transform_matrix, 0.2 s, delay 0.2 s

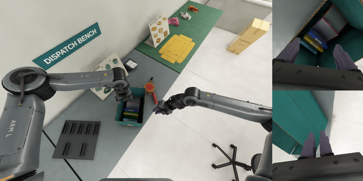R 378 -144 238, -6 48 -88, -49 -78 -39, 15. L 461 81 272, 0 0 -100, 44 -90 0, 83. Base. Head 0 64. Camera 221 0 916, 44 0 -90, 0 -100 0
right matrix: 0.870 -0.489 -0.061 0.378 -0.405 -0.780 0.476 -0.144 -0.280 -0.390 -0.877 0.238; gripper: 0.015
left matrix: 0.900 0.435 0.003 0.461 0.435 -0.900 -0.001 0.081 0.002 0.002 -1.000 0.272; gripper: 0.083
base: 0.000 0.000 0.000
head: -0.001 1.120

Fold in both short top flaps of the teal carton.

right matrix: 0.956 -0.291 -0.047 0.398 -0.273 -0.934 0.228 -0.093 -0.110 -0.205 -0.972 0.265; gripper: 0.008
left matrix: 0.548 0.836 0.000 0.468 0.836 -0.548 0.000 0.089 0.000 0.000 -1.000 0.276; gripper: 0.090
